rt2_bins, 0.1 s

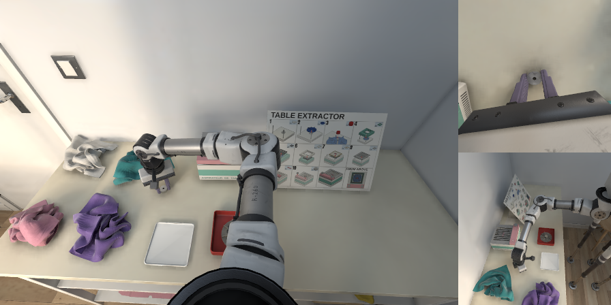R 696 276 16, -1 0 -100, -49 87 1, 27. Base. Head 2 46. Camera 251 3 683, 70 3 -72, 4 -100 0

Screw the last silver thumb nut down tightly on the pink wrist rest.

0 128 127 133 128 128 133 215 128 128 128 128 128
